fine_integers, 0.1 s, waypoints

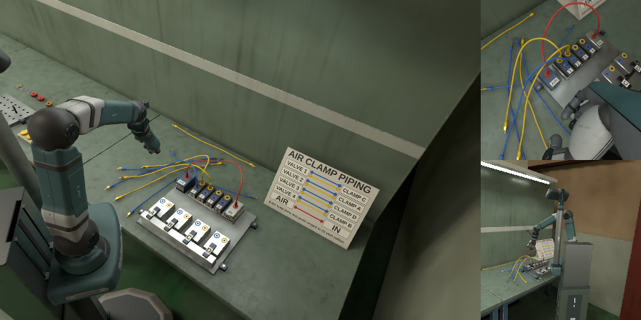R 275 409 309, -34 56 -75, 64 -44 -63, 15, tips 17 26 106, 17 69 108, 6 43 74. Base. Camera 300 -563 1156, 27 66 -70, 95 -30 9
27492,40917,30896,-21969,-10205,1007,1530,1715,2566,10648,1724,6884,10783,577,4308,7436,0,0,0

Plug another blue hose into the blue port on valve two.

24599,42574,28243,-22919,-9800,2631,1552,1720,2543,10649,1724,6883,10777,577,4314,7457,-1,2,0
